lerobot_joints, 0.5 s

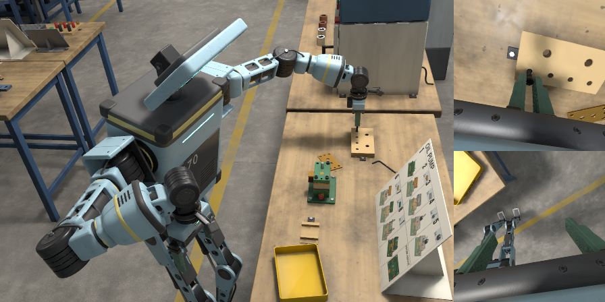R joints 119 74 -83 121 -72 108 -130, 340 -360 321, -1 0 -100, 0 -100 0, 110. L joints 96 76 -104 58 100 -72 -1, 398 692 71, 1 -1 -100, 33 -95 1, 12. Torso joints 501. Base. Camera 910 -943 1196, -48 65 -59, 85 52 -11
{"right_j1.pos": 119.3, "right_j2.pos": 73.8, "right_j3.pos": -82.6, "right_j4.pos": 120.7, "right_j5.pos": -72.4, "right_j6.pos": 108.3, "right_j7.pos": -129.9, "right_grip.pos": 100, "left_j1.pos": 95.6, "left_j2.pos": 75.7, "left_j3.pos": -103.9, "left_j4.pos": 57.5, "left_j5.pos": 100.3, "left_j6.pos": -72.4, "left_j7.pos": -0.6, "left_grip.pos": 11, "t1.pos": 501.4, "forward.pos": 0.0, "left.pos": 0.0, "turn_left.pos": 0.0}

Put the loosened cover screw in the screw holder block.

{"right_j1.pos": 119.3, "right_j2.pos": 73.8, "right_j3.pos": -82.6, "right_j4.pos": 120.7, "right_j5.pos": -72.4, "right_j6.pos": 108.3, "right_j7.pos": -129.9, "right_grip.pos": 100, "left_j1.pos": 96.5, "left_j2.pos": 76.4, "left_j3.pos": -103.5, "left_j4.pos": 59.0, "left_j5.pos": 99.2, "left_j6.pos": -73.2, "left_j7.pos": 0.4, "left_grip.pos": 25, "t1.pos": 501.4, "forward.pos": 0.0, "left.pos": 0.1, "turn_left.pos": 0.0}
